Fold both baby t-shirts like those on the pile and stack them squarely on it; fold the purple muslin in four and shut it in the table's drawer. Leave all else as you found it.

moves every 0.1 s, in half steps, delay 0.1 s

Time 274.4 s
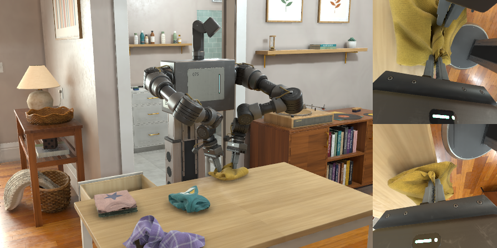C512 R536659710529596501455513588004e498573653 L555659719482596478455512588008e625574719

R505500492 L504500491 B495500500
R506500487 L506502487 B494500500
R509500483 L507502484 B492500500
R509500483 L509500483 B491500500
R509498483 L509500483e508488502 B491500500
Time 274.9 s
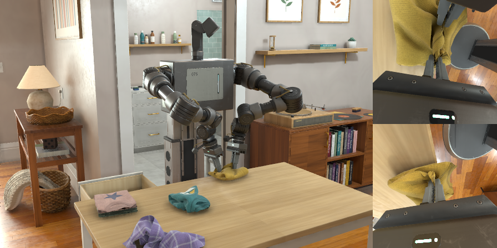C512 R536659710528596501455512588004e494573655 L555659719482596478455512588008e625573723

R509498480 L509500480e511488503 B490500500
R512500477 L510500478e510492506 B488500500
R512500477 L512500477 B487500500
R512500477 L512500477 B487500500
R514500473 L512500474 B487500500
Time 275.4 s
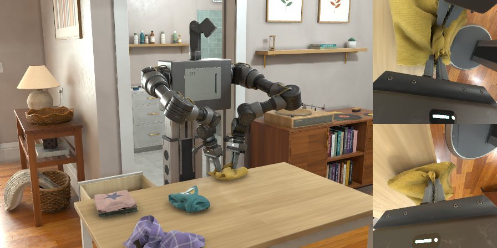C512 R536659711528596501455512588004e488571659 L555659720482596478455512588008e625571730

R513500471 L515500470 B486500500
R515500470e489490493 L515502470 B485500500
R515500470e489490493 L517500469 B484500500
R515500470e489490493 L515500470 B484500500
R517500469 L516500467 B483500500
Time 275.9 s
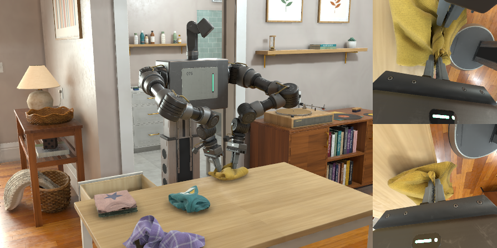C512 R536659711529596501455513588004e481570664 L555659719482596478455512588008e625570738

R517500466 L516502467 B483500500
R517500466 L517500466 B483500500
R517498466 L517500466 B483500500
R517498466 L517500466 B483500500
R516500465 L517502466 B482500500
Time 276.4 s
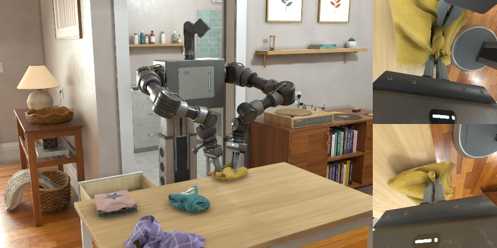C512 R536659711529596501455512588004e475568671 L555659720482596478455512588008e623568748

R516500467 L517500466 B482500500
R516500467 L517500466 B483500500
R517500466 L516500467 B483500500
R517500466 L515502466e497492495 B483500500
R516500467 L516500467e496488493 B483500500
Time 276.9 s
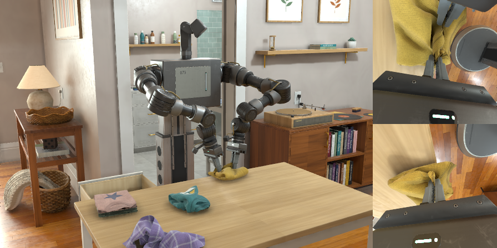C512 R536659711528596501455512588004e469567680 L555659720482596478455512588008e618567758

R516500467 L516500467 B484500500
R515500470e504490500 L515500470 B485500500
R515500470 L515502470 B485500500
R516500472 L515502470 B485500500
R514500473 L514500473 B486500500
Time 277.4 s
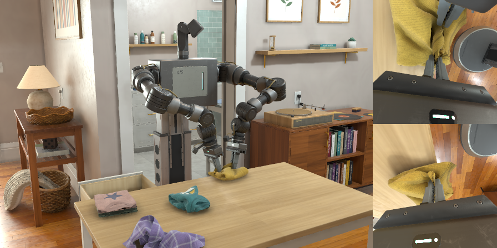C512 R536659711529596501455512588004e466565686 L555659719482596478455512588008e615565763

R512498474 L512500474 B487500500
R511500475 L512500477 B488500500
R512500477 L512502477 B488500500
R511500479 L511500479 B489500500
R509500480 L509500480 B490500500
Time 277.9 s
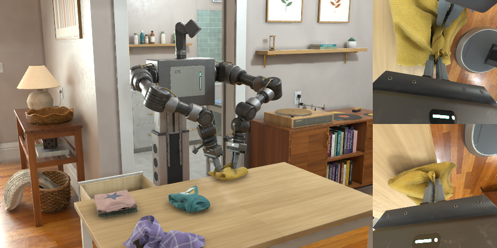C512 R536659711529596501455512588004e464565692 L555659719482596478455512588008e611565768

R509500483 L508500482 B491500500
R507500484 L507502484 B492500500
R506500487 L506502487 B494500500
R507502489 L507502489 B494500500
R507502491 L506500490 B495500500
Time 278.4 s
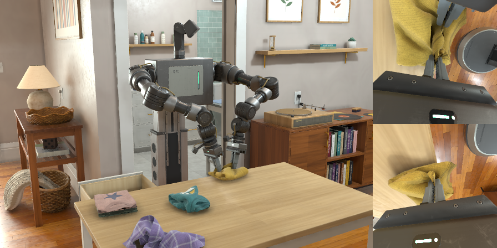C512 R536659710529596501455513588004e463565696 L555659719482596478455512588008e608564772

R503500493 L503500493 B496500500
R501498495 L501500495
hold
hold
hold
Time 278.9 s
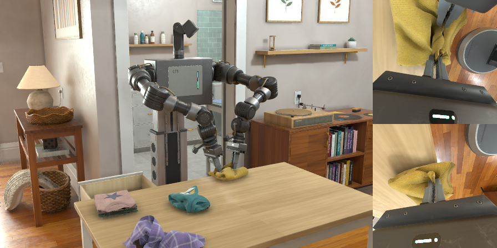C512 R536659710529596501455513588004e462565698 L555658719482596478455512588008e607564773

hold
hold
R501494497499500498500 L502496499
R500488493496500498500 L504488495496500498500
R502478487493500497500 L507478491493500497500
